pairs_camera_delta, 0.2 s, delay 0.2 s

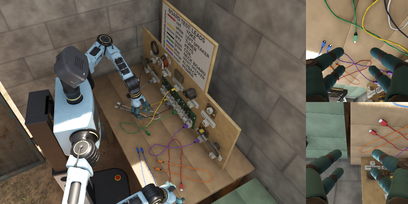R 99 419 1115, 48 31 82, -54 -63 56, 50, tips 19 -33 131, 19 33 131, -19 33 131, -19 -33 131. L -62 72 1485, 25 79 56, 66 -56 50, 43, tips 19 30 131, 19 -30 131, -19 -30 131, -19 30 131. Base. Camera 1318, 0 -66 -75

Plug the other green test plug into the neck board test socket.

R: position x=+0 y=+0 z=+0 grip=+1 thumb thumb_x=+0 thumb_y=+0 thumb_z=+1 index index_x=+0 index_y=+0 index_z=+0 middle middle_x=+0 middle_y=+1 middle_z=+0 ring ring_x=+0 ring_y=+0 ring_z=+0 | L: position x=-5 y=+33 z=+34 grip=-1 index index_x=+0 index_y=+0 index_z=+0 middle middle_x=+0 middle_y=-1 middle_z=+0 ring ring_x=+0 ring_y=+1 ring_z=+0 | base forward=+0 left=+0 turn_left=+0.0
